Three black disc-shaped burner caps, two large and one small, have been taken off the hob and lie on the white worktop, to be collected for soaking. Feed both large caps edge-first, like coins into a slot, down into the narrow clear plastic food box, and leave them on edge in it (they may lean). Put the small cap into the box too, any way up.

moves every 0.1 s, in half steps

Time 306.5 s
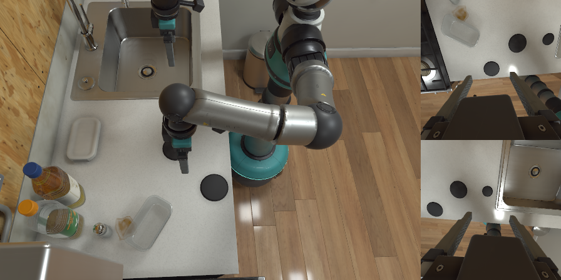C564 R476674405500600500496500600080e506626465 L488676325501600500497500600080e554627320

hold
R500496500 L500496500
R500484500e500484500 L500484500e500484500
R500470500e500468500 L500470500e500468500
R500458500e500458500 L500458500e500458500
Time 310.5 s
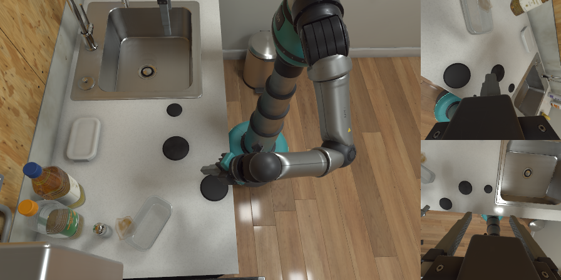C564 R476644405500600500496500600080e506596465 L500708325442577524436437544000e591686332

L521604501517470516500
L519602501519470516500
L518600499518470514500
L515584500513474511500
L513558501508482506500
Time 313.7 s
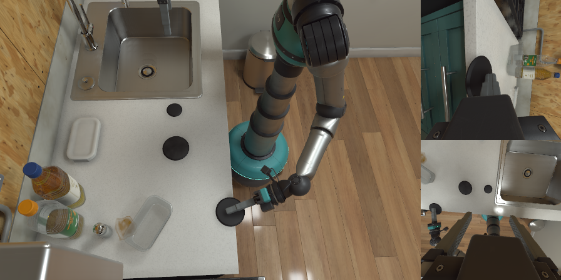C564 R476644406500600500496500600080e506596465 L519742304413543476458410489000e600702377

L510474499499500504500
L519468503498500509500
L543478507496500518500
L565492510493500527500
L575500511490500534500
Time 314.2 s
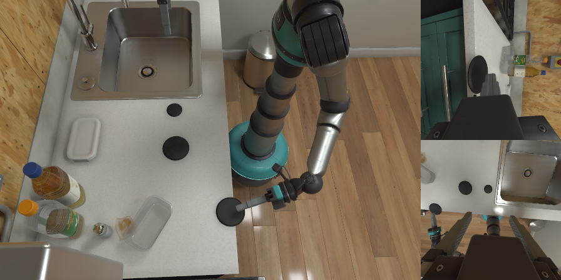C564 R476644405500600500496500600080e506596465 L528737305409532475469405491000e604700382

L573504510491500536528
L551520505490500532500
L523536502491500529500
L504538501494500522500
L498530501495500514500
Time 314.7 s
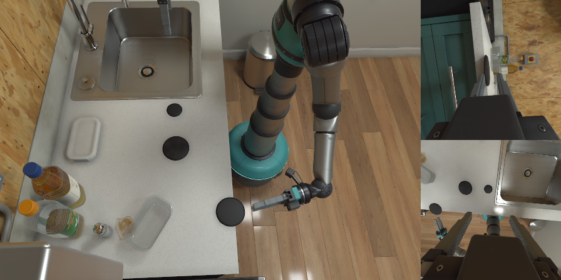C564 R476644405500600500496500600080e506596465 L539743307404503473497400499028e597703379

L498516501498500507500
L500506500
hold
hold
L491502498
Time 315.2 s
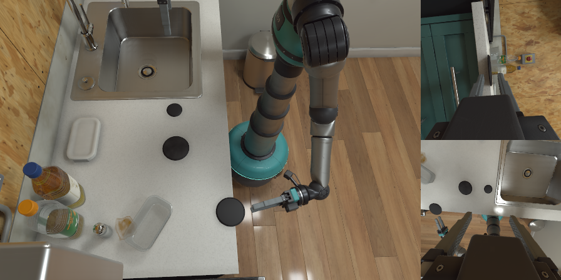C564 R476644405500600500496500600080e506596465 L539745307404500473500400500028e595704376

L482502496
L471502491
L462502489
L458502489
L460502488
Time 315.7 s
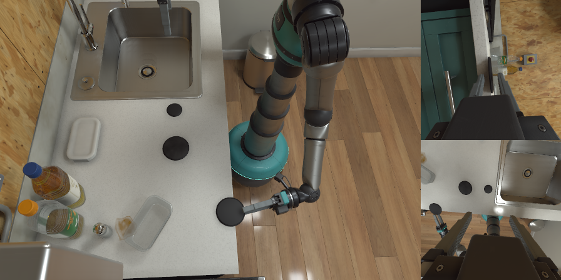C564 R476644405500600500496500600080e506596465 L530746304404500473500400500028e591705374

L469502492
L478502496
L489502497
hold
hold
L502500499500500500472
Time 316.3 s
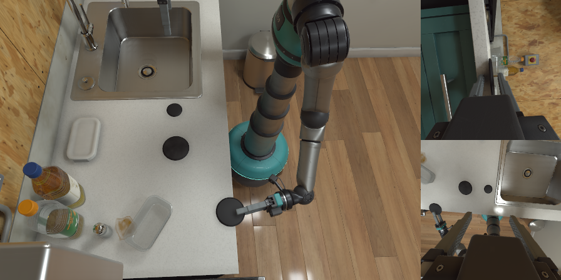C564 R476644405500600500496500600080e506596465 L526746303404500473500400500028e588706373

hold
hold
hold
hold
L500504500501498498500
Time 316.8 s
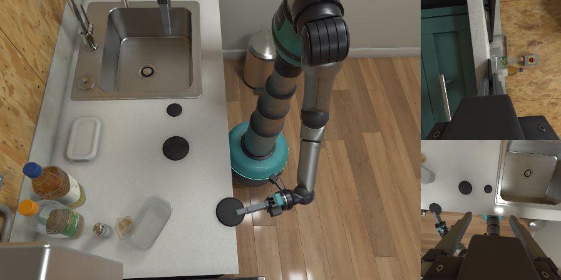C564 R476644406500600500496500600080e506596465 L526745303404499473501400500007e588706373

hold
hold
L498494501
L496482499499502496500
L484462494497502490500
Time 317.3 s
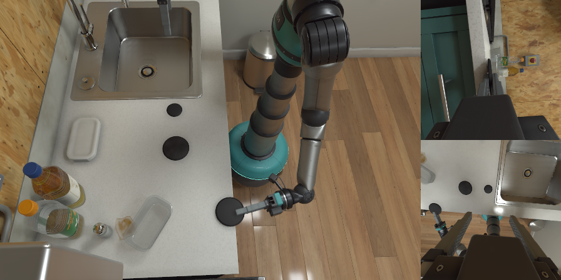C564 R476644405500600500496500600080e506596465 L526744303404501473499400500007e589705375

L468444490496504485500
L446428485493506481500
L440428483489506476500
L435424482488506472500
L435424482490508472500
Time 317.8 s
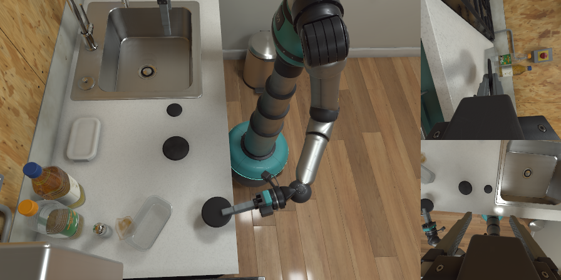C564 R476644405500600500496500600080e506596465 L512727299405520477477403508007e596703374

L435428482490508472500e516482427
L438434484490508470500e498482422
L444448484490506470500
L449462487489506468500
L456474489489508468500
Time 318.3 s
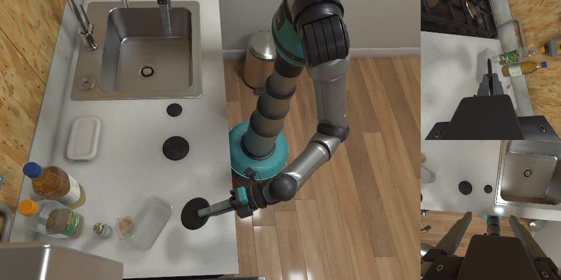C564 R476644405500600500496500600080e506596465 L496711295413545480451415519007e595698353

L458478489489508468500
L460484490489508466500
L460484490489508466500
L458484490489508466500
L456484491487508466500
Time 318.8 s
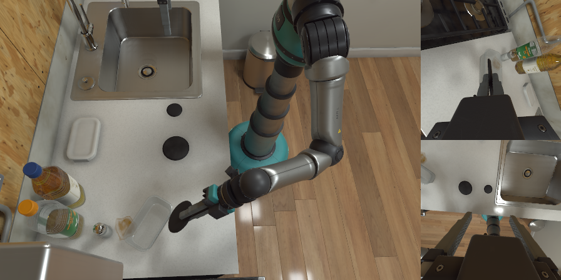C564 R476644405500600500496500600080e506596465 L485707292430569480429437532007e583689333

L456484491487508466500
L457484493489508466500
L457486493489508466500
L459486492489508468500
L461486492490508470500
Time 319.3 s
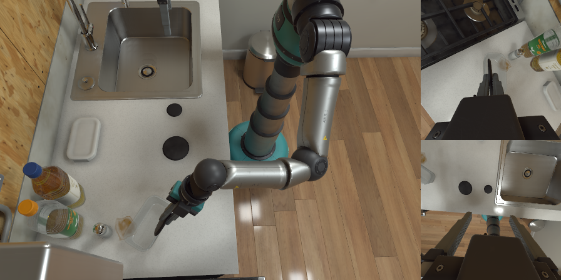C564 R476644405500600500496500600080e506596465 L473703289454586476416467543007e563673318

L463488493490506472500
L472490495492504479500
L481492499494504487500
L492496500
hold
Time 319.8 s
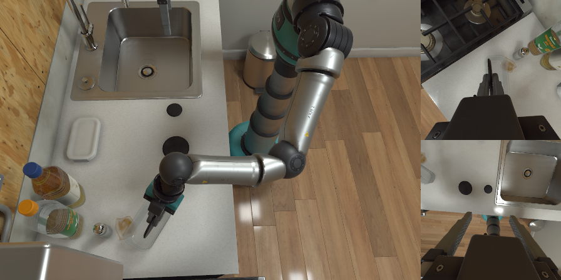C564 R476644405500600500496500600080e506596465 L467701288469591472414485548007e549666318

L500500500500500500500
hold
hold
L499510502
L499524502
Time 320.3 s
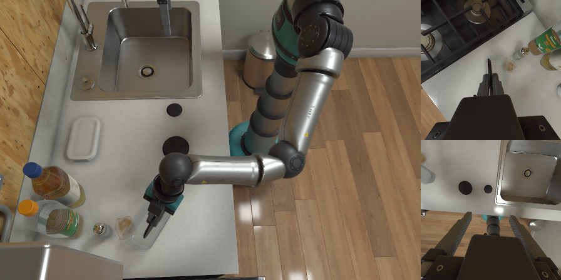C564 R476644405500600500496500600080e506596465 L467703288469591472414485548007e549666318

L497546503500502500500
L494560502
L496568501
L496568501
L499564502498500501500
